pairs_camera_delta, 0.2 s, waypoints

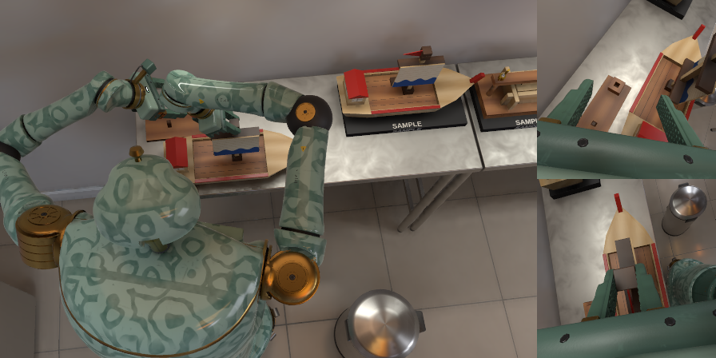R -84 -133 1381, 50 26 82, 11 93 -36, 23. L -237 -202 1431, 62 -3 78, 43 85 -31, 80. Base. Camera 2342, 2 -36 -93

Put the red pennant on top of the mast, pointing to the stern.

R: position x=+0 y=+3 z=+8 rotation rx=+0.6 ry=-0.3 rz=-0.2 grip=-23 | L: position x=+1 y=+0 z=+0 rotation rx=+0.0 ry=+0.1 rz=+0.3 | base forward=+0 left=+0 turn_left=+0.1
